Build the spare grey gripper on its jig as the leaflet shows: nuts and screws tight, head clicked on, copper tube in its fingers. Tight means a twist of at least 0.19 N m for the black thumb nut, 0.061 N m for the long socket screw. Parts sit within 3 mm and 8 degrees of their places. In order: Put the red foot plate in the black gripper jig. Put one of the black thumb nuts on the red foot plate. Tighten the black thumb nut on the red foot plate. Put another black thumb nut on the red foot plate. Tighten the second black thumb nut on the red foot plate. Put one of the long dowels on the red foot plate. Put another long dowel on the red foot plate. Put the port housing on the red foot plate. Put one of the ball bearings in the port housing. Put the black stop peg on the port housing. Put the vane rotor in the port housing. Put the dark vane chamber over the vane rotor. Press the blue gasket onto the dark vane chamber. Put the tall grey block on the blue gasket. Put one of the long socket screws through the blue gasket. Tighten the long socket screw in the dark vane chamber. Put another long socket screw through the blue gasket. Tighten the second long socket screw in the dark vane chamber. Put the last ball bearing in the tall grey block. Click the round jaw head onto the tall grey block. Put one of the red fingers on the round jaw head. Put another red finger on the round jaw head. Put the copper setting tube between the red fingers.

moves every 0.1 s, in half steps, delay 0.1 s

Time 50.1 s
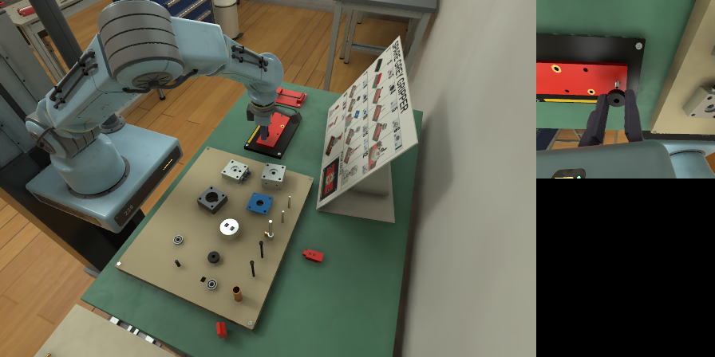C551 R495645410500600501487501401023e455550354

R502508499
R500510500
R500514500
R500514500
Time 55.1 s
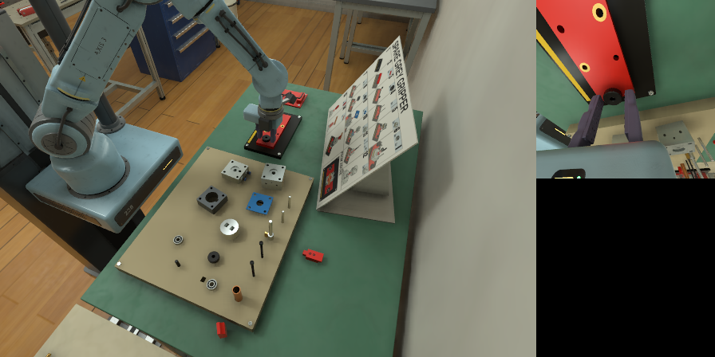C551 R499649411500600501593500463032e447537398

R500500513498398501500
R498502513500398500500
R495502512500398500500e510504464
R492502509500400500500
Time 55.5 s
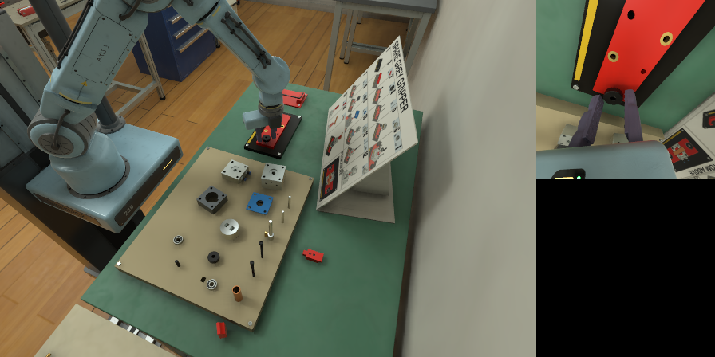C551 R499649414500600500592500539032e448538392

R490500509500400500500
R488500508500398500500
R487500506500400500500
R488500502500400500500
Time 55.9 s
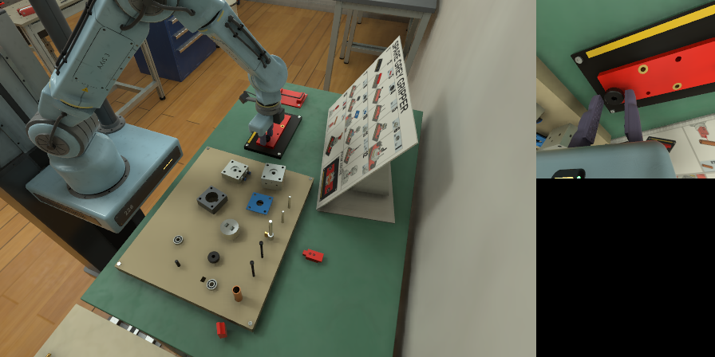C551 R497649416500600501538499593032e450539385

R485500500500398500500
R487502498500400500500
R488502495499402498500e506508465
R489502493500400500500e505510461
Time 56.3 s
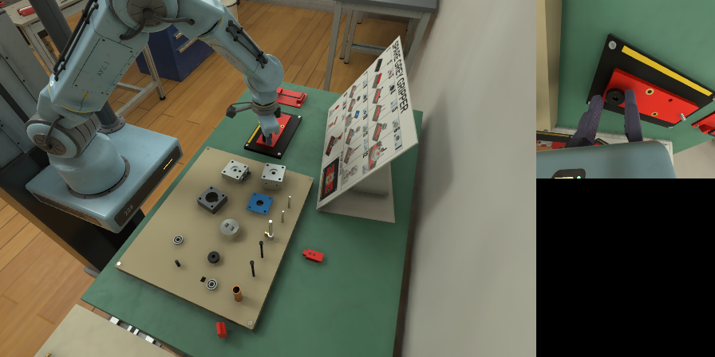C551 R494649416500600501463499593032e451540379

R491500490500400500500e506510463
R493500490500400500500e506512463
R494500487500400500500e506512463
R496502487500398500500e506514465
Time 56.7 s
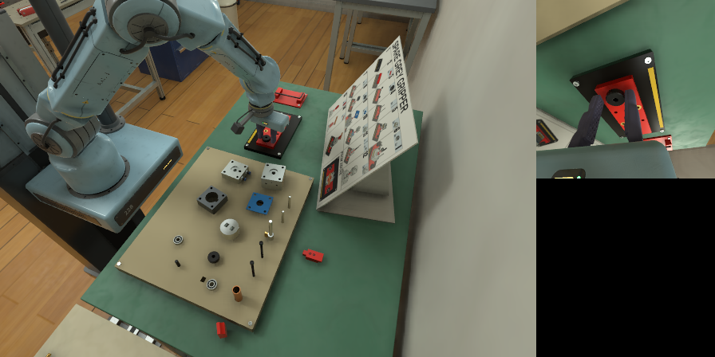C551 R492649414500600501409499541032e452542370

R500500487500402500500e505516467
R503500489500402500500e505518467
R505500488500404500500e507518469
R505502490500404500500
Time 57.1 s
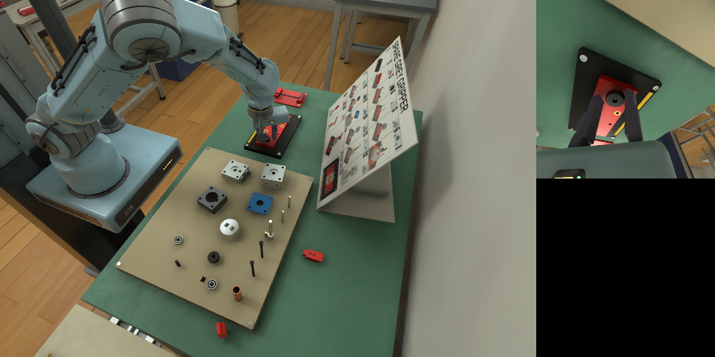C551 R492649412500600501406500465032e453546362

R508502491500404500500
R509500495500404500500
R512500498500404500500
R511500501500426500500
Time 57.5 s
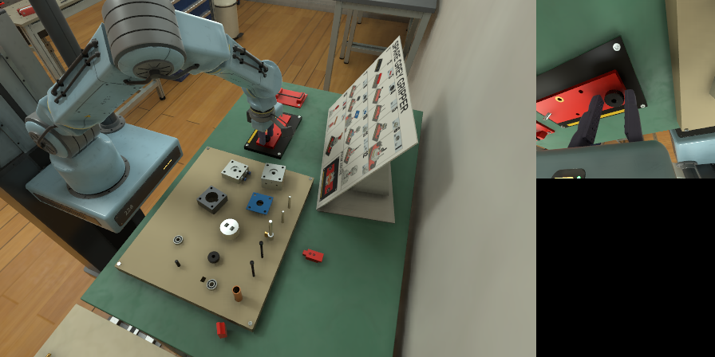C551 R494649410500600500454500411032e455549357

R504502501501466502500
hold
hold
hold
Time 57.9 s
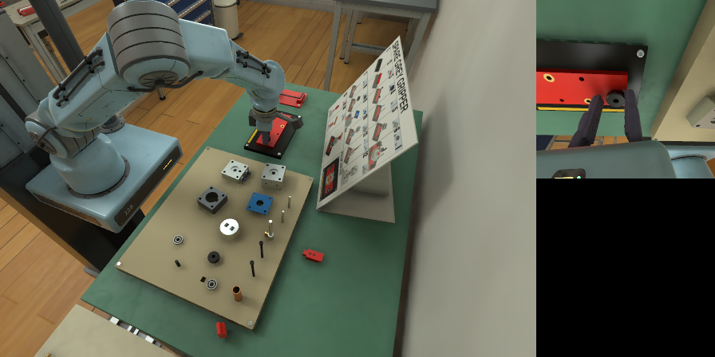C551 R495649410499600501487500401032e456551356

R500500500500500500468
hold
hold
hold
hold
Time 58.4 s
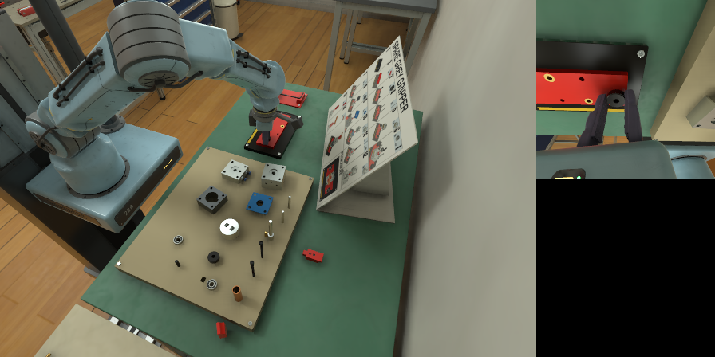C551 R495649410499600501487501401024e456551356

hold
R498500499500522500500
R494500502500562500500e495492506
R492498502500590500500
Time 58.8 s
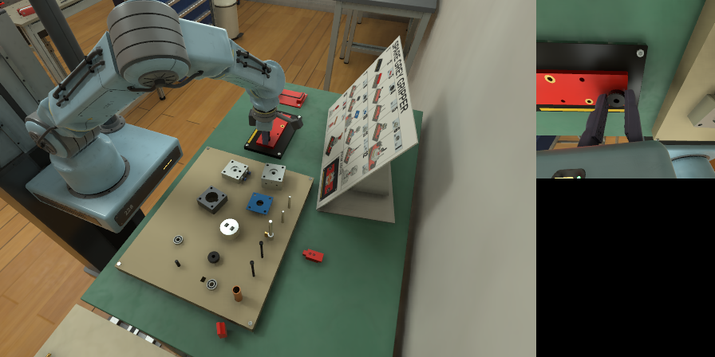C551 R495649410499600501481501402024e456551356

R493498504500596500500
R493498506499598498500
R496498507499598498500
R497498509500602500500e493484525
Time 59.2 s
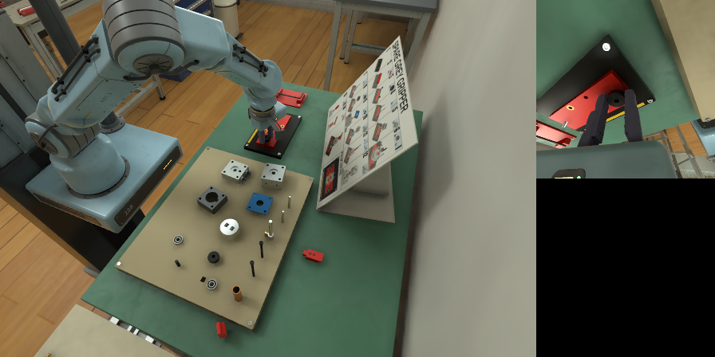C551 R493650411500600501422500438024e455547360

R498498509500602500500e495486526
R501498510500602500500e495484531
R503498510500600500500e493484533
R505498509500602500500e492486536
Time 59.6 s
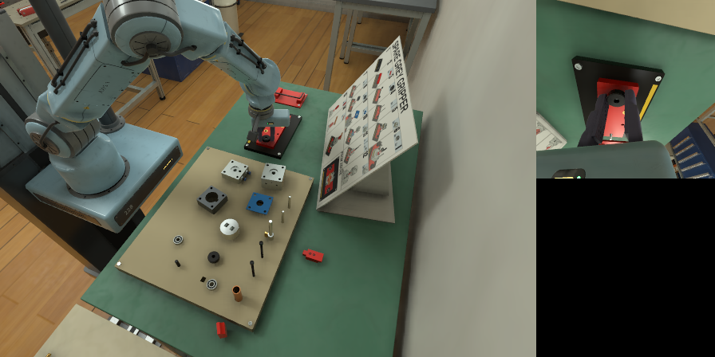C551 R493650413500600501401500510024e453544367

R509498508498604501500e494488535
R510496505498602501500
R512496505500602500500
R511496503499600498500
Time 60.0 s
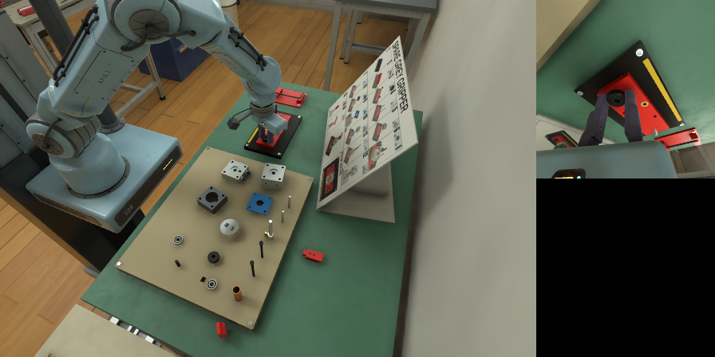C551 R494650415500600501437499577024e452541374

R513496500499600498500
R514496498500602500500
R513496496500602500500
R513496494500600500500
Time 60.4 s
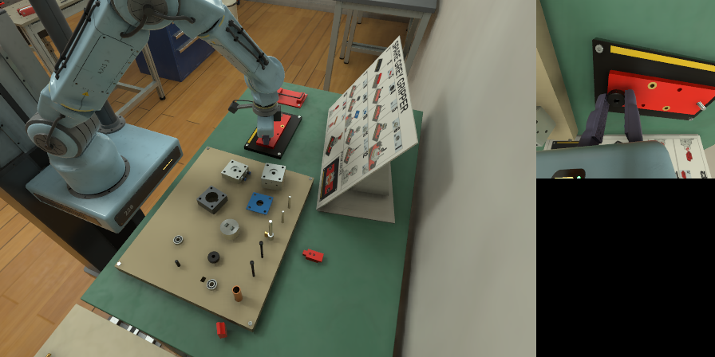C551 R496650416500600501509499600024e451539382

R512496492500600500500e493494527
R512494490499602498500e493494527
R509494489498602499500e492494528
R507494488500602500500e490494530
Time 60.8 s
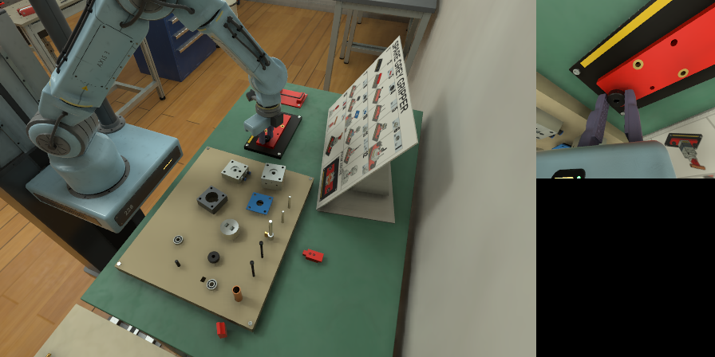C551 R498650415500600501576499565024e449538388

R505494488500602500500e490494530
R504494486500600500500
R502494487500602500500
R500494487500600500500
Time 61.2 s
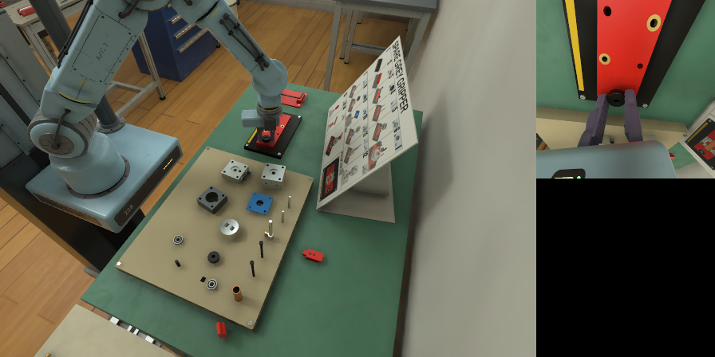C551 R498650413500600501600500493024e448537395

R498494488500600500500
R497494490500586500500
R500494494500544500500
R503494497500514500515
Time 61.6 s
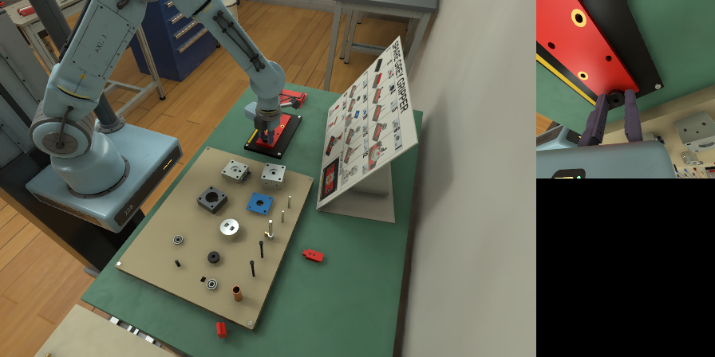C551 R497650411499600500570501429024e446537402

R503492497499502498508
hold
hold
hold
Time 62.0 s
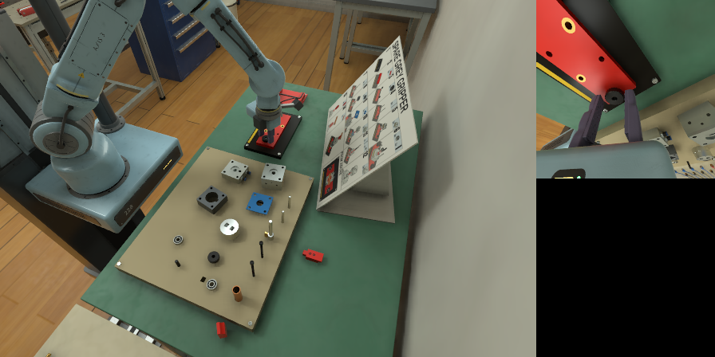C551 R498649410500600500565500424032e445536403

R501502498
R504502499501484502500
R507502504501444502500
R507500508500412500500
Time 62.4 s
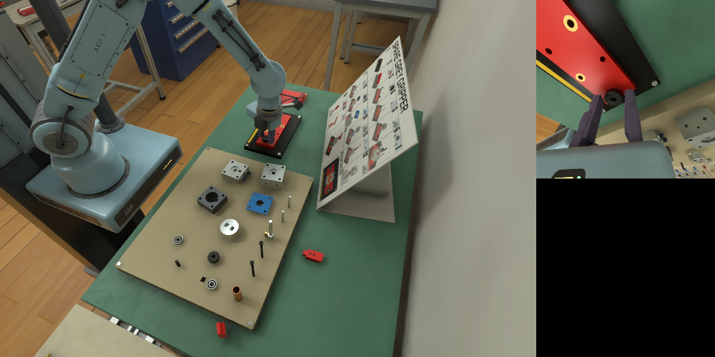C551 R498650410499600501573501432032e445537402

R505500511499400498500e511504466
R503500511499398498500e511504466
R502500512498400501500e512506469
R500500513498398501500
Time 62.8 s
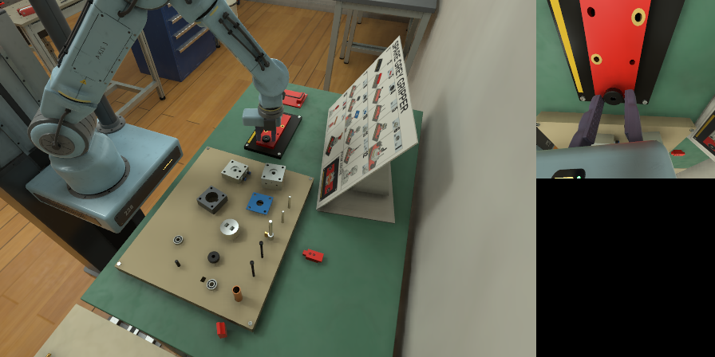C551 R499650413500600501600500501032e448537395

R498500513500398500500
R493502512500400500500
R490502509498402501500
R488500508498400501500
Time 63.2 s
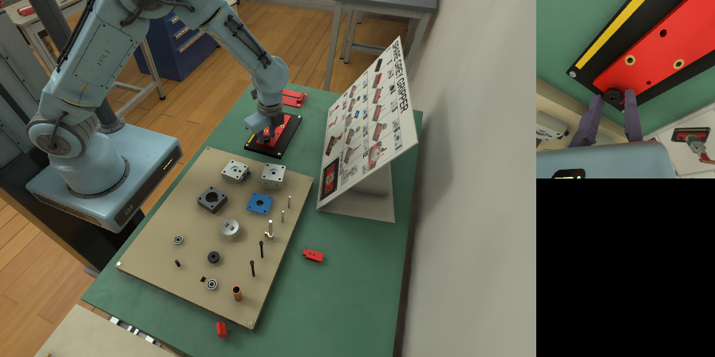C551 R498650415500600501571499571032e450538389

R487500506500398500500
R487500504500398500500
R488500502500398500500
R487500500500398500500e507510460
